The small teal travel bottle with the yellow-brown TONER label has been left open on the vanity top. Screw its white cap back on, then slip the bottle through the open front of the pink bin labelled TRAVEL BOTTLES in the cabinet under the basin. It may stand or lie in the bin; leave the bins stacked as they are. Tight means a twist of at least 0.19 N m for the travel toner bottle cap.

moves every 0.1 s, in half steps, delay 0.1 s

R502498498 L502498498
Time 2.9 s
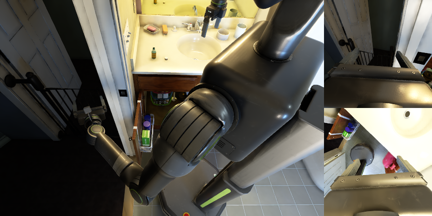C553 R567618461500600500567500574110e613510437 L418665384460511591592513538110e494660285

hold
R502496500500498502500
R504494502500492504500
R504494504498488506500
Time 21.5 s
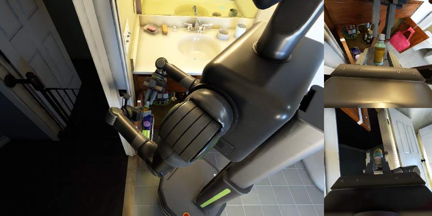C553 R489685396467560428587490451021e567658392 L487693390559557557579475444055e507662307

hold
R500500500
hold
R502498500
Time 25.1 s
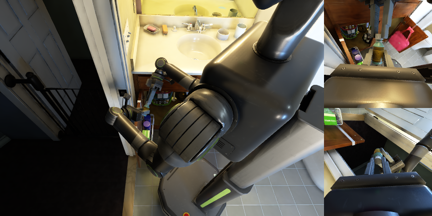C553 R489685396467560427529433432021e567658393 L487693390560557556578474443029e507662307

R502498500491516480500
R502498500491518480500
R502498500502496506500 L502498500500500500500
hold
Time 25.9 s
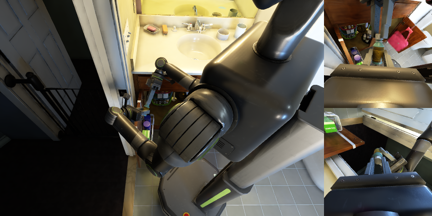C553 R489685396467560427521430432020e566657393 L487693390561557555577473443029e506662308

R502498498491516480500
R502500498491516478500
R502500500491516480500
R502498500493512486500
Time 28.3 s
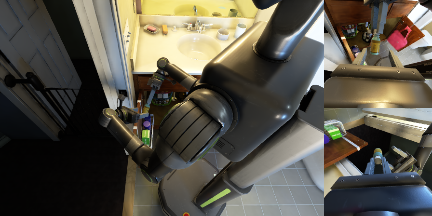C553 R490688400460565435510433426020e571659391 L483688380562557554576473441065e502662298

R531516555556490537500 L522486419500510498500
R535512558562488535500 L528486421500512498500
R537506560563486531500 L529486427500514496500
R541498558565484527500 L527486437500512496500
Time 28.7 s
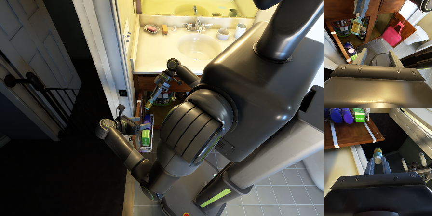C553 R497691412446575462530476408020e583663385 L488685362567556549571473435065e504662284

R545492556567482523500 L524488447500510498500
R549484554569482519500 L518492461500508498500
R548474550569482515500 L511494477
R550466546568482509500 L508496490
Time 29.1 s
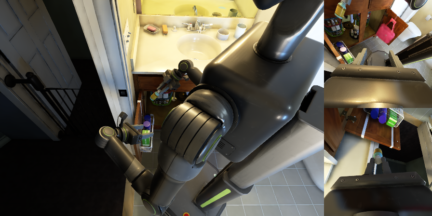C553 R507688424436577494542529414020e595664378 L492683352571554544566471430065e505661277

R552462544570482505500
R556454541572482501500
R560448539570482497500
R560442535570484493500
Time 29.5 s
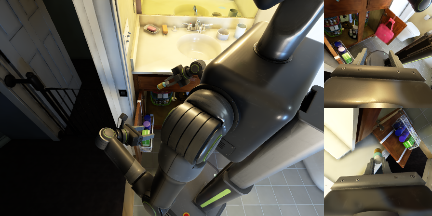C553 R518679434433570525551568447020e605663369 L492682351571554544565471430065e505661276

R560438531568486489500
R555440523559488487500
R547448518549490488500
R533462511536494490500
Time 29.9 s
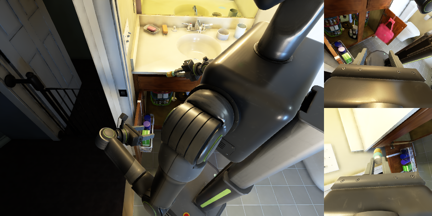C553 R531666440435558549561578489020e613661362 L492682351571554544565471430065e505661276

R520474505524498493500
R510488502 L500500500
hold
hold
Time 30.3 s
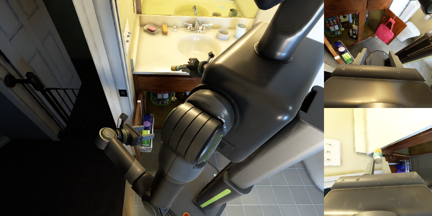C553 R534662441437553556565576502020e614660359 L492682351571554544565471430065e505661277

hold
hold
R502502500 L502502498
R502510500e502512502 L502510498e498512502
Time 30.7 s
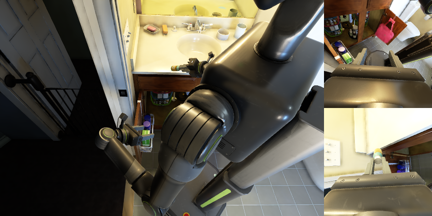C553 R534662441436553556565576501020e614660359 L492682351571554544565471430065e505661277

R502518500e500522502 L502520500e498522502
R502526498502500500500e500530502 L502526500e498530502
R502532500e500536500 L502532500e498536502
R502540498e500540502 L502538500e498540502
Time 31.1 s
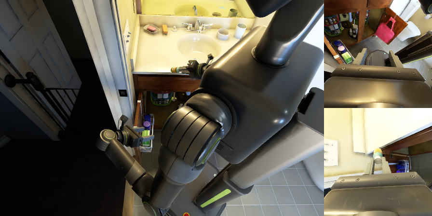C553 R534667441436553556565576502020e614666359 L492688351571554544565471430065e505667277

R502546498e502540500 L502546500e500542502
R502550498e502540498 L502550500e502542504
R502546500e502540500 L502546498e500542502
R502540500e502542504 L502540498e500540502
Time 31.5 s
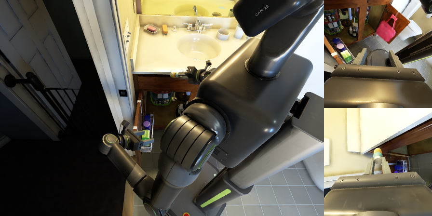C553 R534678441436553556565576502020e614675359 L492698351571554544565471430065e505676277

R502538498e500542504 L502538500e498540502
R502538498e500542502 L502538500e498542502
R502540500e500542502 L502540500e498542502
R502542500e502542502 L502542500e500542502
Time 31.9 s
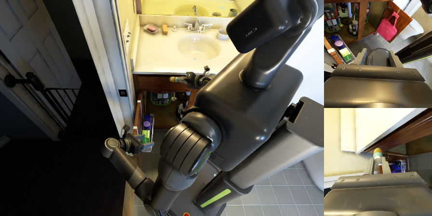C553 R534687441436553556565576502020e614684359 L492707351571554544565471430065e505686277

R502542498e502542502 L502542500e500542502
R502540498e500542502 L502540498e498542500
R502540500e500542504 L502540498e498542500
R500538500e500542504 L502540500e498542502
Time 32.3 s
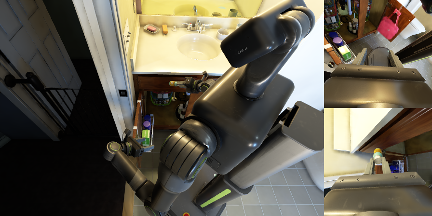C553 R534696441436553556565576502020e614694359 L492717351571554544565471430065e505695277

R500540498e500542502 L502542500e498542502
R502540498e500542502 L500540500e498542502
R502542500e502542502 L500540500e498542502
R502538500e502542504 L502538500e498540502
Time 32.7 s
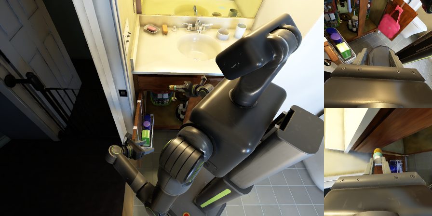C553 R534705441436553556565576502020e614703359 L492726351571554544565471430065e505704277

R502540498e502540502 L502540500e500540502
R502538498e500540502 L502538498e498540500
R502538500e500542502 L502538498e498540500
R502540500e500542504 L502540500e500542502
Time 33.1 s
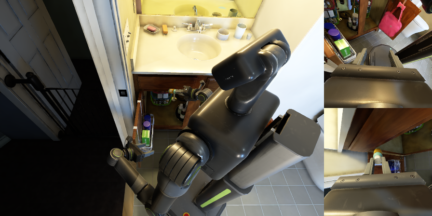C553 R534713441436553556565576502020e614709359 L492734351571554544565471430065e505711277

R500540500e500542502 L502540500e498542502
R500540498e500542502 L502542500e498542502
R502542498e502542502 L500542500e498542502
R502540498e502542502 L502540500e498542500
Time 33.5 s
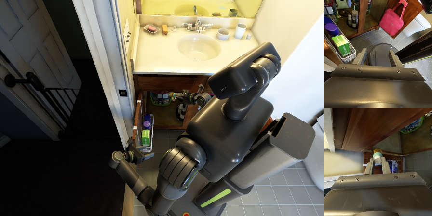C553 R534724441436553556565576502020e614721359 L492744351571554544565471430065e505722277

R502540500e500542504 L502538498e498542500
R502540500e500542504 L502540498e498542500
R502540500e500542502 L500542500e498542502
R500536498e500542504 L500538500e498542502
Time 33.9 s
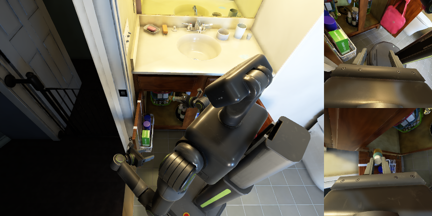C553 R534733441436553556565576502020e614730359 L492753351571554544565471430065e505732277

R500530498e498544506 L502530500e496540500
R502522500e498536506 L502520500e496532500
R502512500e500520506 L502512500e498518500
R500506500e500506502 L502506498
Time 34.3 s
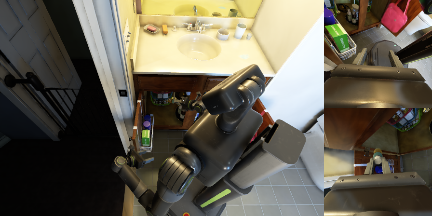C553 R534739441436553556565576502020e614738360 L492759352571554544565471430065e505738277

hold
hold
R502500498 L500500500
hold
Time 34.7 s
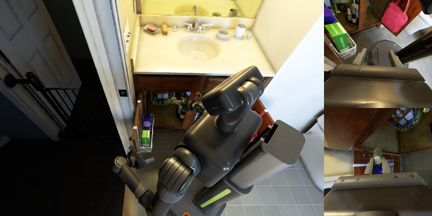C553 R534739441436553556565576502020e613738359 L492760351571554544565471430065e505738276

hold
hold
R502504500 L502502500
R502510500e504512506 L502510500e500510502
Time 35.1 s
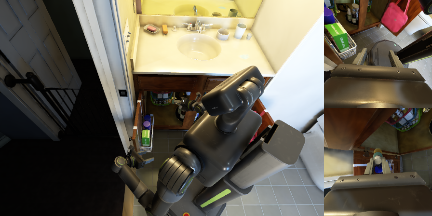C553 R534739441437553556565576502020e613738359 L492760351571554544565471430065e505738277

R502516500e502522506 L502518500e498520502
R500524500e500528504 L502524500e498528502
R500532498e500534502 L500530500e498534502
R502538498e502540502 L500540500e498540502
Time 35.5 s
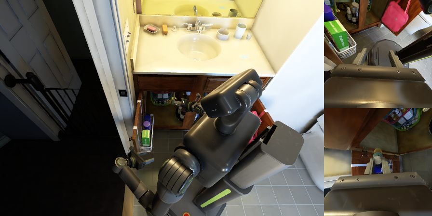C553 R534743441436553556565576502020e614741359 L492764351571554544565471430065e505742277

R502544500e502542500 L502546500e500542502
R502552500e504540498 L502550500e502542502
R502550498e502540498 L502548498e502542502
R500544498e502542500 L502546498e500542502
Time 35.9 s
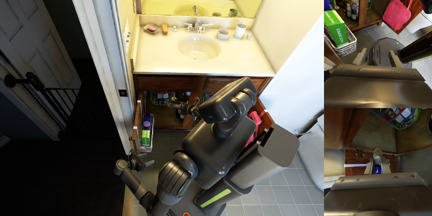C553 R535755441436553556565576502020e614752359 L492775351571554544565471430065e505754277

R500540500e500542502 L500542500e500542502
R502540500e500542504 L500540500e498540502
R502540500e502542502 L500540500e498542502
R502538498e500542502 L502538500e498542502
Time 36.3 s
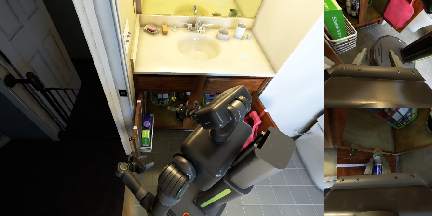C553 R534764441436553556565576502020e614762359 L492785351571554544565471430065e505763277

R500538498e500542502 L502538500e500542502
R500538500e500542504 L502538500e498542500
R500542500e502542502 L500542500e500542502
R502540500e502540502 L500540500e498540500
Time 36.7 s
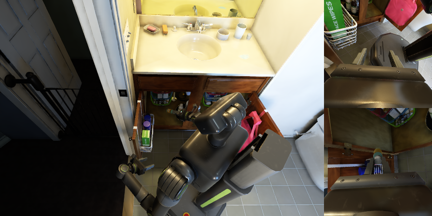C553 R534773441436553556565576502020e614771359 L492794351571554544565471430065e505772277

R502540498e502540500 L502540500e500540502
R502540498e502540502 L502540498e500540500
R500538500e500542502 L502538498e498540500
R500540500e500542502 L500540500e498540502
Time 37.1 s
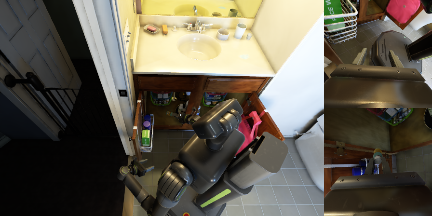C553 R534782441436553556565576502020e614780359 L492803351571554544565471430065e505781277

R500538500e502542502 L500540500e498540502
R502540498e502540502 L500540500e500540502
R502538498e502540502 L500536500e498540500
R500538500e500542502 L502538500e498540502
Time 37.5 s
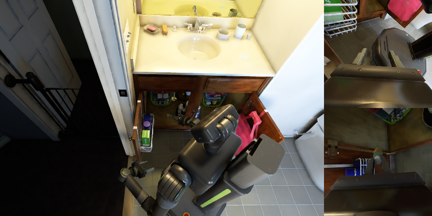C553 R535791441436553556565576502020e614789359 L492812351571554544565471430065e505790277

R500538500e500542504 L502540500e500540502
R500542500e502540502 L502542500e500542502
R502540500e502540502 L500540500e498540500
R502538498e502540502 L500538500e498540500
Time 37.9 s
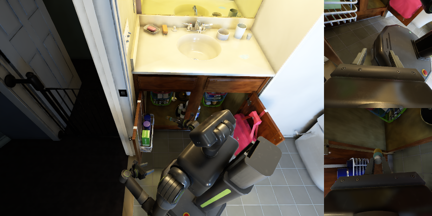C553 R534800441436553556565576502020e614798359 L492821351571554544565471430065e505799277

R502538498e500542502 L500538500e498540500
R500540500e500542502 L502540498e500542500
R500540500e500542502 L502540498e500542500
R500538500e500542502 L500538500e498542500
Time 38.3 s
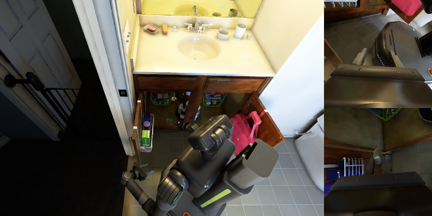C553 R534809441436553556565576502020e614807359 L492830351571554544565471430065e505808277

R500534498e500542504 L500534500e496540500
R500526500e498540506 L500526500e496538500
R500516500e500528506 L500518500e498526500
R500508500e502512504 L500510500e498512502
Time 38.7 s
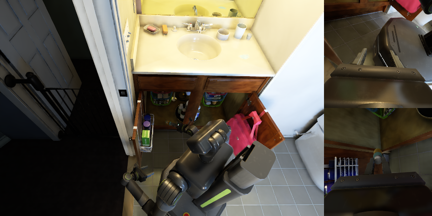C553 R534816441436553556565576502020e614815360 L492837351571554544565471430065e505816277

hold
hold
R502502498 L502500500
hold
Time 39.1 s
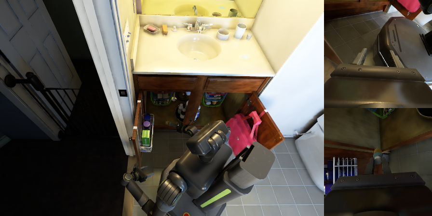C553 R534817441436553556565576502020e613815359 L492837351571554544565471430065e505816277

hold
hold
R494498510504498500500
R487494525510498496500
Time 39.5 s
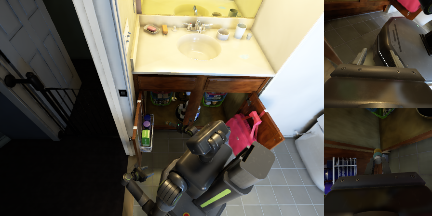C553 R534817441437553556565576502020e613815360 L492837351571554544565471430065e505816277

R478490543520498491500
R471486559529496487500
R462484578537496480500
R454480590543496474500
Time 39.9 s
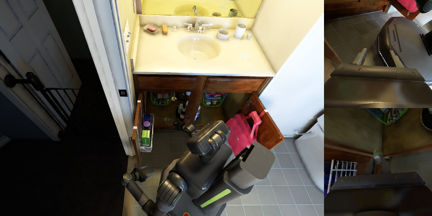C553 R529815452439548563571568517020e607818372 L492838351571554544565471430065e505816277

R450478596543498470500
R452478598542498466500
R452476596540498464500
R452476596536500462500
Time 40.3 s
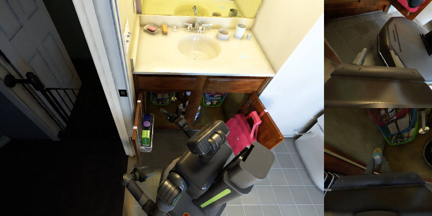C553 R518810474448539576584541536020e595819391 L492838351571554544565471430065e505816277

R454478592532504462500
R458480588528506465500
R460474582525508473500
R465472574521510483500
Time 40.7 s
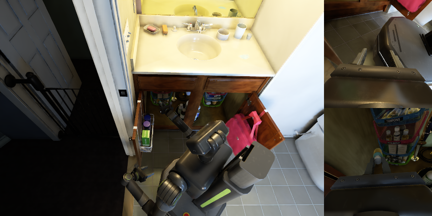C553 R508806494460533585591508540020e582814407 L492838351571554544565471430065e505816277

R473480559514512491500
R480492543506512498500
R487500525502510502500
R493504512500506502500
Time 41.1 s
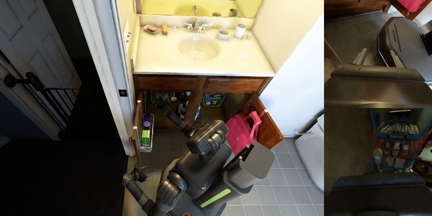C553 R502803506469528591595499532020e574809414 L492838351571554544565471430065e505816277

hold
R500500502
hold
R502498500
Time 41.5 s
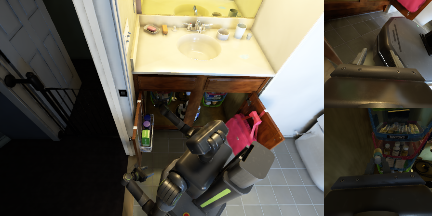C553 R502803507471528592595500530020e573809415 L492838351571554544565471430065e505816277

hold
R500500502500502500500
R498500508500504500500
R495500518500506500500
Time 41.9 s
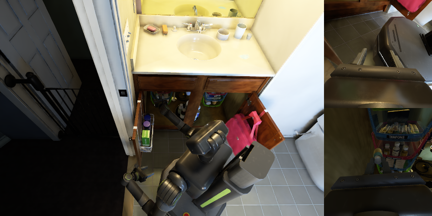C553 R501803508472528592596500529020e573809415 L492838351571554544565471430065e505816277

R491502526502508500500
R489502533502510500500
R490502537500510500500
R490502539498510500500
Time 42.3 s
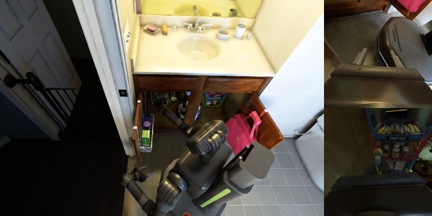C553 R499804514478527594597500523020e568804420 L492838351571554544565471430065e505816277

R492502538498508500500
R494504538496508500500
R496506538494508498500
R498510538492506498500
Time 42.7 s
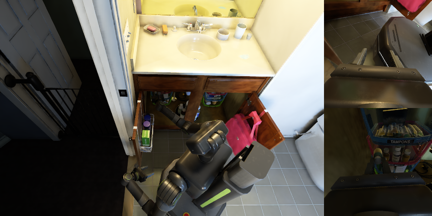C553 R497806523484530594599500517020e563798427 L492838351571554544565471430065e505816277

R498512536490504498500
R497512530488502497500
R497510524486502497500
R499508520486500499500
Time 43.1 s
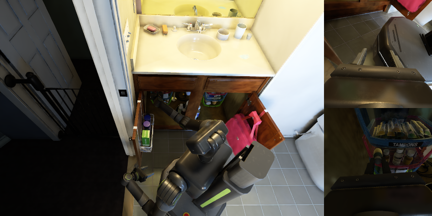C553 R497809530488538592599499514020e559791434 L492838351571554544565471430065e505816277

R499506516486500499500
R499508512486500497500
R496510510488500497500
R498514508492498498500
